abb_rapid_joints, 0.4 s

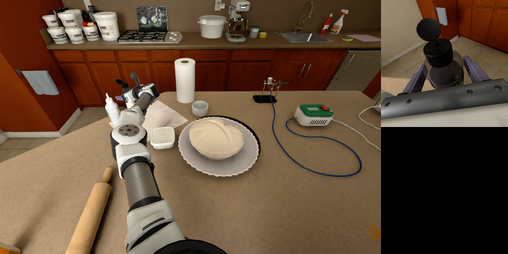R joints -33 88 102 37 -28 -59 91, 1033 355 1014, 51 78 -35, 84 -54 2, 77. Torso joints 678. Base. Head 0 42. Camera 254 0 1477, 74 0 -67, 0 -100 0
MoveAbsJ [-32.9,88.4,102.3,36.7,-27.8,-59.0,90.9], vmax, fine, tool0;
g_MoveTo 76.8;
Set_torso [678.1];
Set_base [0.0,0.0,0.0];
Set_head [0.0,41.9];

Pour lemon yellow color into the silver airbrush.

MoveAbsJ [-36.2,89.8,102.2,45.8,-27.3,-64.5,89.1], vmax, fine, tool0;
g_MoveTo 88.5;
Set_base [0.0,-0.1,0.0];
